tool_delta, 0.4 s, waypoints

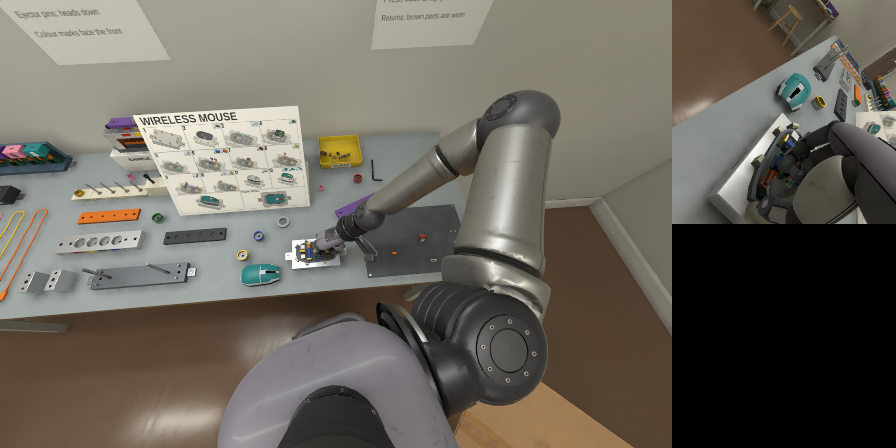R -23 647 227, -1 100 -5, -100 -2 -9, 4, tips 15 27 91, 15 50 91, 5 36 58, -8 35 51. Base. Head -20 64. Camera 682, 0 90 44, 100 0 0

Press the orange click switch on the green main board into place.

R499490503503494500500t500500500i500502500m500500504r500499504 B500500500
